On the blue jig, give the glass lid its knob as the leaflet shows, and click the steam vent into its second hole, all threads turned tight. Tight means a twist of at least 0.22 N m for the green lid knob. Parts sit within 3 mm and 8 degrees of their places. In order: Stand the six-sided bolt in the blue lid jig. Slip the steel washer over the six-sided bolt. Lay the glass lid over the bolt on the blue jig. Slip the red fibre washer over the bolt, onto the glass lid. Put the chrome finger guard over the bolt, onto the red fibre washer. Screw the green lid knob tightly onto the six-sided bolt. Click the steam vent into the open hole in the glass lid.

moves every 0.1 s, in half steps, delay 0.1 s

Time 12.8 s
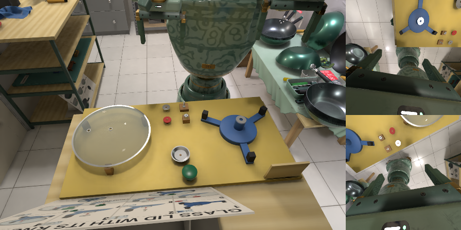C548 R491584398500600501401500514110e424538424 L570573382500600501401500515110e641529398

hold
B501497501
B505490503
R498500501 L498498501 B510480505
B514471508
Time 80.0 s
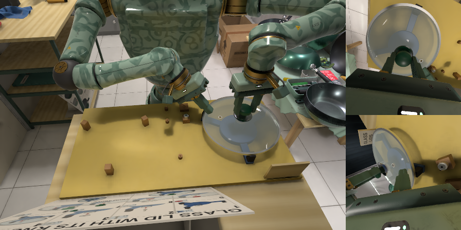C548 R529625365567570475434572524000e420596378 L550617357500600500400500494041e614555392

L502498500502610500500
L502498501500608500500
L502498501500608498500
R498510500 L502498501500610498500
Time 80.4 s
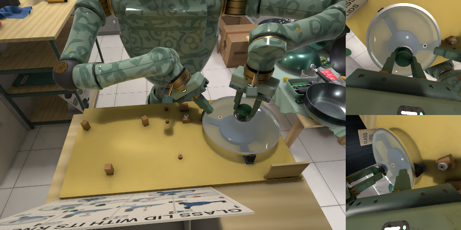C548 R529625365567570475434572524000e420596378 L550617357499600500426499568041e615560392

L502498500501610498500
L502498500500610498500
L502498501500608498500
L502498501500608498500
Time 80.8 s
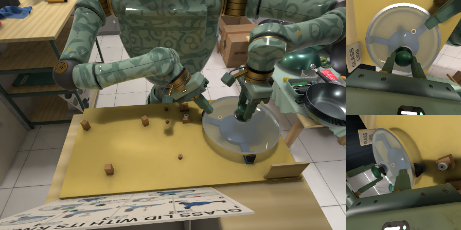C548 R529625365567570475434572524000e421596378 L550617357499600500499500600041e615564392

L504498499499608496500
L504498499499610496500
L504498499500610498500
L504498499500610498500
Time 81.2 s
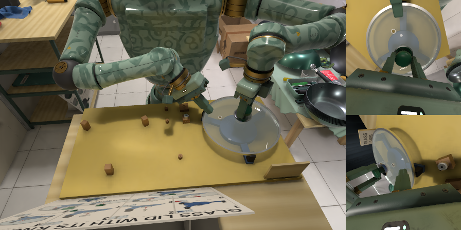C548 R529625365567570475434572524000e421596378 L550617357499600500571501570041e615568392

L504498499499608496500
L504498499499608496500
L504498499499610496500
L504498499500610498500
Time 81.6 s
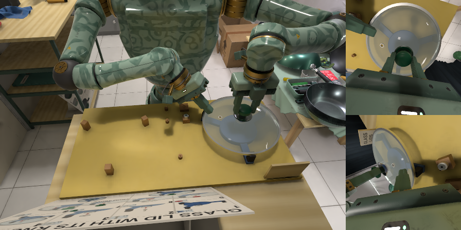C548 R529625365567570475434572524000e421596378 L550617357499600500600501497041e614572391

L504498499500610498500
L504498499499610496500
L504498499499606496500
L503498497499586496500
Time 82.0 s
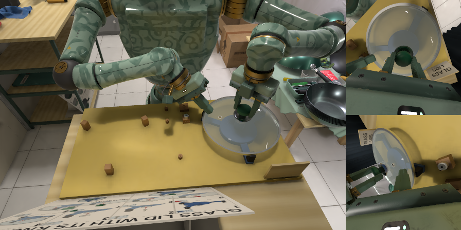C548 R529625365567570475434572524000e421596378 L550617357499600501566501425041e613577391

L503498497498562499500
L503498497498534499500
hold
hold
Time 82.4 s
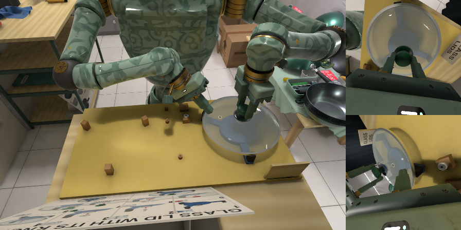C548 R529625365567570475434572524000e421596378 L550617357499600501524501403041e612580391

L500500500500500500500
hold
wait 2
L502500500498488499513
L503498497497470497500
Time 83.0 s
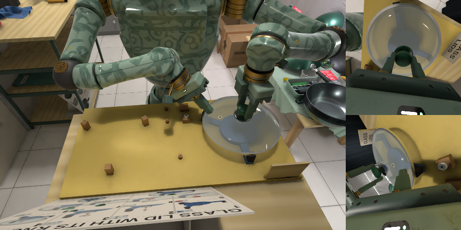C548 R529625365567570475434572524000e421596378 L550617357499600501524501403041e612580391

L501498498500436498500
L500498500500406500500
L500500502499392502500
L500500500498388500500
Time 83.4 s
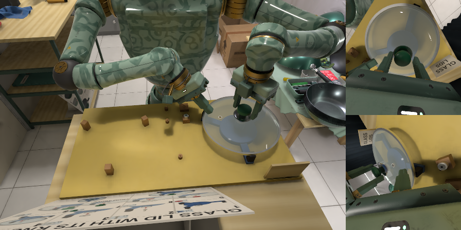C548 R529625365567570475434572524000e421596378 L550617357500600500570500429054e613577391

L500500500498388500500
L500498500498390500500
L500498502499390502500
L500500500500388502500
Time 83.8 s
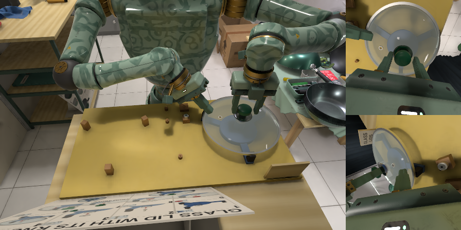C548 R529625365567570475434572524000e421596378 L550617357500600499600500503054e614571391

L500500500500388502500
L500498500500388500500
L500498500500388500500
L500500500500388500500
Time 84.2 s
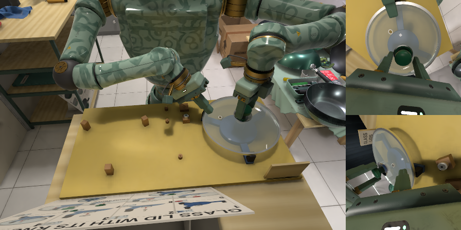C548 R529625365567570475434572524000e421596378 L551617357500600500564500577054e615567392

L500500500498388500500
L500500500498390500500
L500500502500390502500
L500500502500388502500
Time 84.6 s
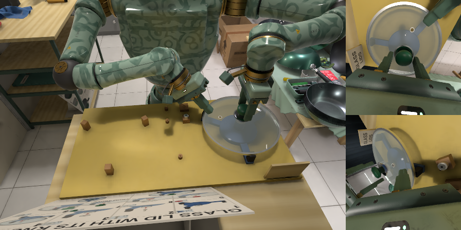C548 R529625365567570475434572524000e421596378 L550617357500600499487501599054e615563392

L500498500500388500500
L498498500500390500500
L498500500500390502500
L500500500500388502500
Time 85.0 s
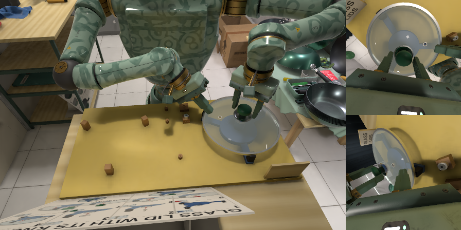C548 R529625365567570475434572524000e421596378 L550617357500600500418500557054e615559392

L500500500500388500500
L500498500500388500500
L500498500500388500500
L500500500500392500500
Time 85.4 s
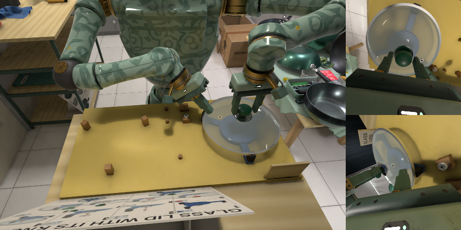C548 R529625365567570475434572524000e421596378 L551617357500600500403500477054e614555392

L500500500500406500500
L500500500498428500460
L500500500498462500460
L500498500500498500460
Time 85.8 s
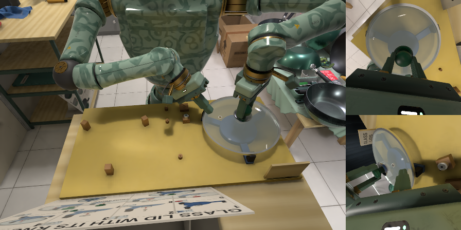C548 R529625365567570475434571524000e421596378 L550617357500600500434500425040e614551392

L500498500500532500500
L500498500500558500500
L500500502500584500500
L500500502500600500500
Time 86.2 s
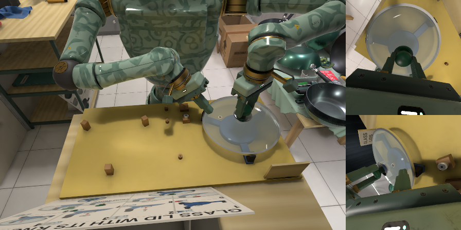C548 R529625365567570475434571524000e420596378 L550617356500600500415500447040e614552392

L500500500502608500500
L500500500502610500500
L502500501500610498500
L502500501500608498500
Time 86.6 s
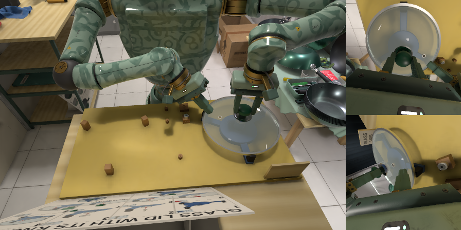C548 R529625365567570475434571524000e421596378 L550617356499600500403499524040e614556392

L502500501501608498500
L502500500501608498500
L504500501500608498500
L504500501500610498500
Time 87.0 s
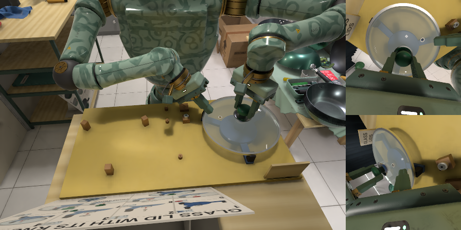C548 R529625365567570475434572524000e421596378 L550617357499600500450500587040e615561392

L504500499500610498500
L504498499499608496500
L504498499499608496500
L504500499499608496500
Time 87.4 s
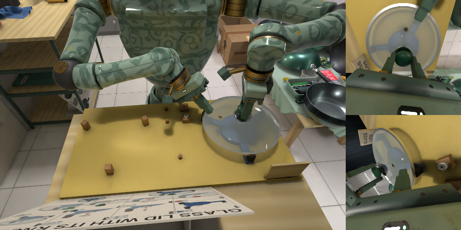C548 R529625365567570475434572524000e421596378 L550617357499600500528500596040e615565392

L504500499500610498500
L504500499500610498500
L504500499500608498500
L503498497500608498500
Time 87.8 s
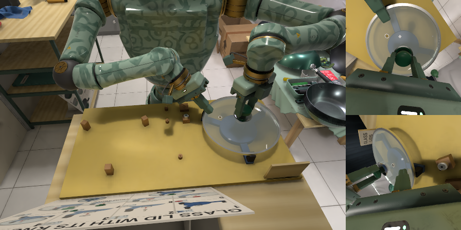C548 R529625365567570475434572524000e421596378 L550617357499600501589501545040e615569392

L503498497500610498500
L503498497498608499500
L503498497498608499500
L503498497498610499500
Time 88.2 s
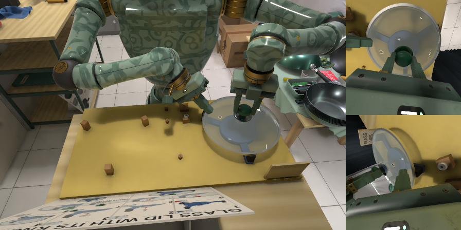C548 R529625365567570475434572524000e421596378 L550617357499600501594501467040e614574391

L503498497498608499500
L503498497498606499500
L501498498499586496500
L501498498499562496500
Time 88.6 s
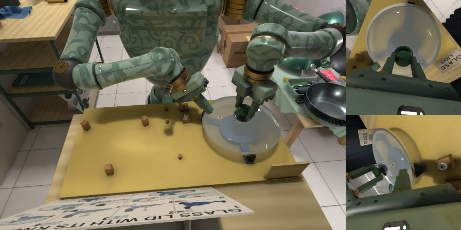C548 R529625365567570475434572524000e421596378 L550617357499600501543501410040e613578391

L503498497498534499500
hold
hold
hold
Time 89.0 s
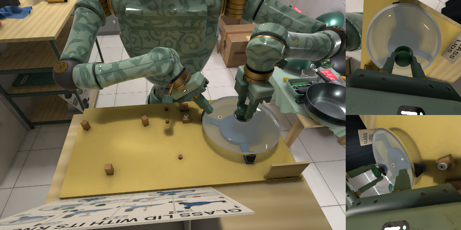C548 R529625365567570475434572524000e421596378 L550617357499600501523501403040e613580391

L500500500500500500500
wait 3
L502500500500488498513
L501498498498470499500
L501498498498436499500
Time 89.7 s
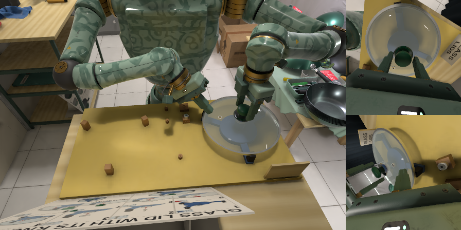C548 R529625365567570475434571524000e421596378 L550617357500600500529500404053e612580391

L500498500500406500500
L500500500500392502500
L500500500499390502500
L500500502498388500500
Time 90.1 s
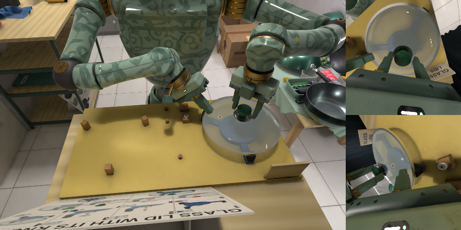C548 R529625365567570475434571524000e421596378 L550617357500600500583500445053e613575391

L500500502500388500500
L500498500500388500500
L500498500498388500500
L500500500498388500500
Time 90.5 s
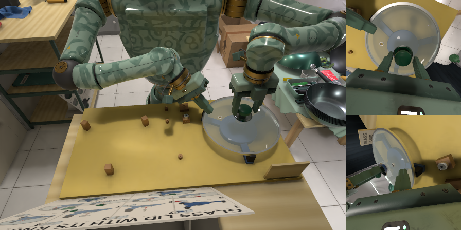C548 R529625365567570475434571524000e421596378 L550617357500600500597500524053e614570391

L500500500500388502500
L500498500500390502500
L500498500500390500500
L500500500500388500500
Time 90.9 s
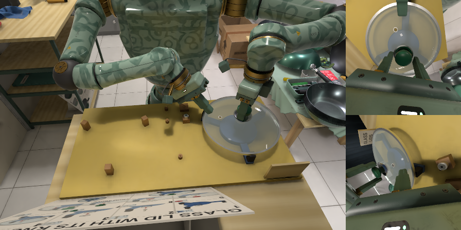C548 R529625365567570475434571524000e421596378 L550617357500600500547500588053e615566392

L500500500500388500500
L500500500500388500500
L500500500498388500500
L500500500498390500500
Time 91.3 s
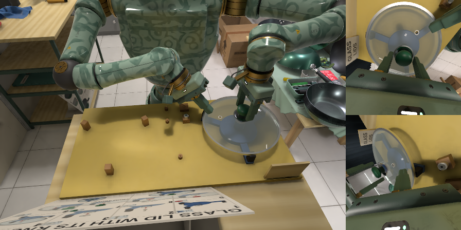C548 R529625365567570475434571524000e421596378 L550617356500600500466500594053e615562392

L500498502500388502500
L500498500500388502500
L500500500500390500500
L500500500500388500500
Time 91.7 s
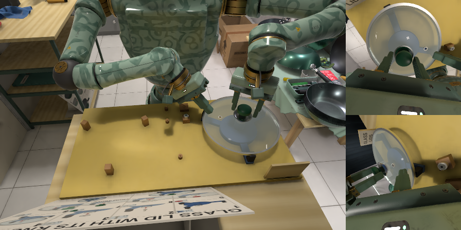C548 R529625365567570475434571524000e421596378 L551617357500600500408500539053e615558392

L500500500500388500500
L500498500500390502500
L500498500498392500500
L500500500500404500500
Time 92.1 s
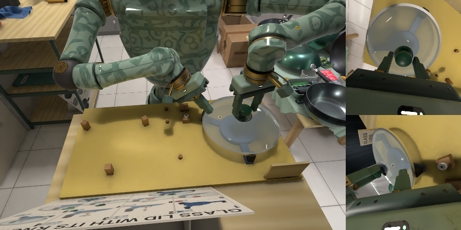C548 R529625365567570475434571524000e421596378 L551617356500600500409500458053e614554392

L498500500500428500460
L500500500500464500460
L500500502500498500460
L500500502500532500500
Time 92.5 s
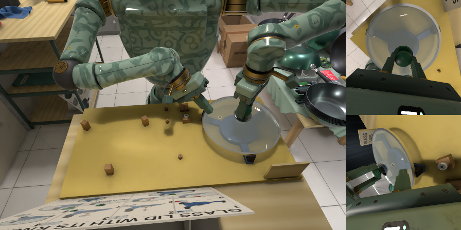C548 R529625365567570475434571524000e421596378 L550617357500600500434500424040e613551392

L500500500500558500500
L500500500500584500500
L500500500500600500500
L500500502500608500500
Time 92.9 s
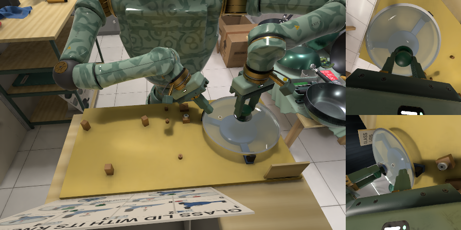C548 R529625365567570475434571524000e421596378 L550617356500600500407500464040e614553392

L502500501502610500500
L502500501501610498500
L502500501500608498500
L502500501500608498500
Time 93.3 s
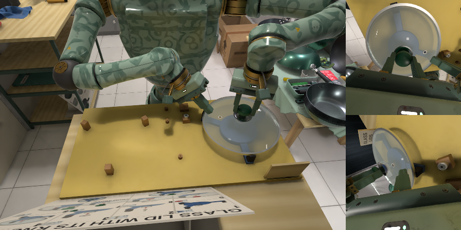C548 R529625365567570475434572524000e421596378 L550617357499600500410500543040e615558392

L502500500501608498500
L502500500501610498500
L504500499500610498500
L504500501500608498500
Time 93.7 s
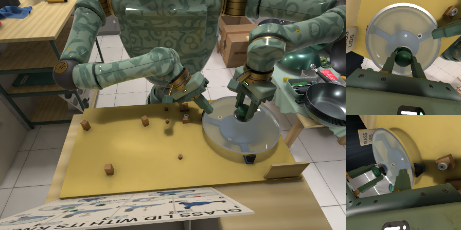C548 R529625365567570475434572524000e421596378 L550617357499600500469500595040e615562392

L504500499500608498500
L504500499499610496500
L504500499499610496500
L504500499500608498500
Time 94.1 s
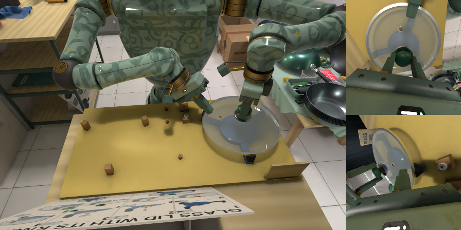C548 R529625365567570475434572524000e421596378 L550617357499600500547500588040e615566392

L504500499500608498500
L504500499500610498500
L504500499500610498500
L504500499500608498500
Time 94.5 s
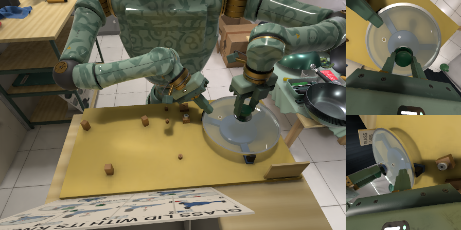C548 R529625365567570475434572524000e421596378 L550617357499600500596501526040e615570392

L503500497500608498500
L503500497500610498500
L503500497500610498500
L503500497499608496500
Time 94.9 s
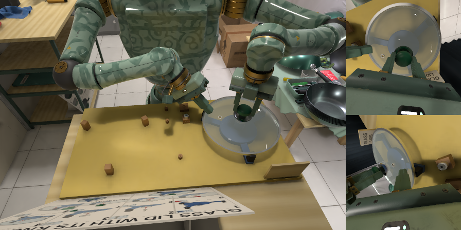C548 R529625365567570475434572524000e421596378 L550617357499600500586501448040e614575392

L503500497499604496500
L503500497499588496500
L503500497500566498500
L503500497500536498500
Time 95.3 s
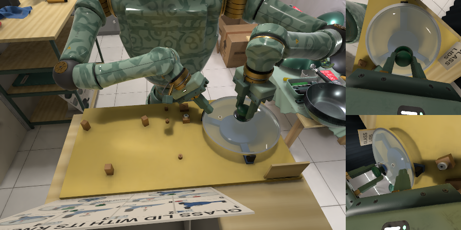C548 R529625365567570475434572524000e421596378 L550617357499600501533501406040e613579391

hold
hold
L500500500500500500500
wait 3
L502500500500500500514
hold
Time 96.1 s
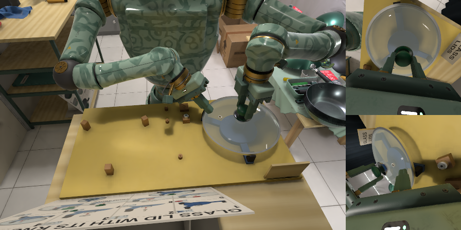C548 R529625365567570475434571524000e421596378 L550617357499600501524501403040e612580391

L501498498500502498500
hold
R498508499 L500498500498500500500
R493492498 L500490500498478500500
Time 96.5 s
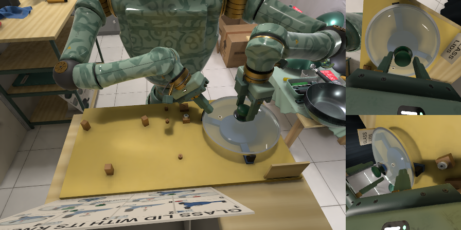C548 R529625365567570475434571524000e421596378 L550617357500600500524500403054e612580391

R485472500 L500480500500448500500
R455462503 L494474501500420500500
R421470507 L489472505498400500497
R401478509 L481474507499392502500
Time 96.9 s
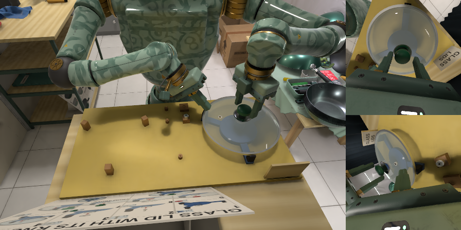C548 R525621365566571475434571525000e417593377 L550614356500600500555500417054e613575390

R397482508 L475480508500392502497
R397484508 L468486510500392502500
R395484508 L462490512500392500497
R395484508 L456498515500390500500
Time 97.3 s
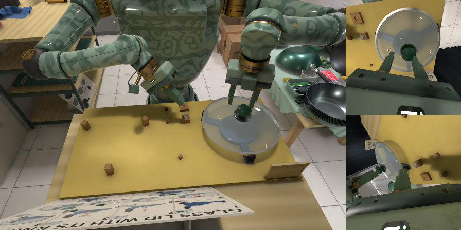C548 R503616367566571475434571525000e396589385 L545609358500600500598500482048e611566388

R395484508 L453502516498390500496
R397484508 L452506514498392500500
R395484508 L450510515500390502497
R395484508 L448512515500390502500
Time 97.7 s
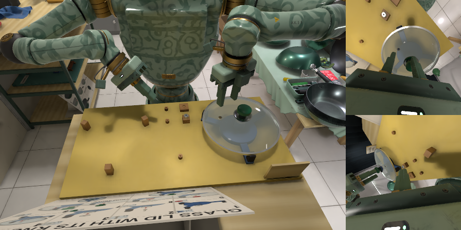C548 R481613368566571475434571525000e375584400 L535610361500600499581500559041e605559383

R397484508 L448510515499390502496
R399484509 L450510515498392500500
R403484508 L451512517500390502497
R423488505 L450516515500390502500
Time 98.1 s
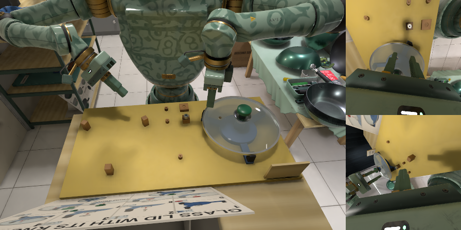C548 R459610370566571475434571525000e361576422 L524612364500600499512500599034e596552377

R447492503 L454518514500390502500
R471496501 L460522512500392502500e455476485
L464526511500392502496e455480487
R499498502 L469530510498390500500e458482488
